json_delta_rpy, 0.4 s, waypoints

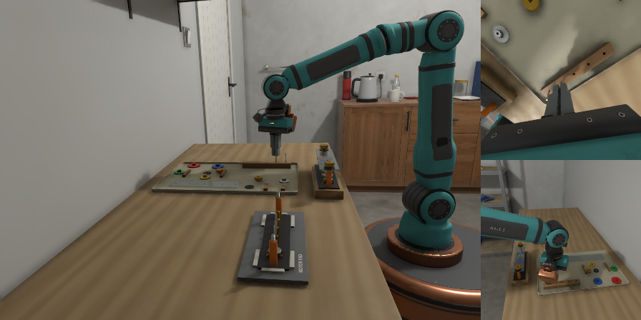R 626 -45 862, 0 0 -100, 76 -65 0, 3. Camera 871 1058 1160, -10 -96 -27, -99 12 -5

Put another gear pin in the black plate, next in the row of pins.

{"arm": {"position": {"x": 5.6, "y": 27.4, "z": 69.9}, "grip": 0.00}}
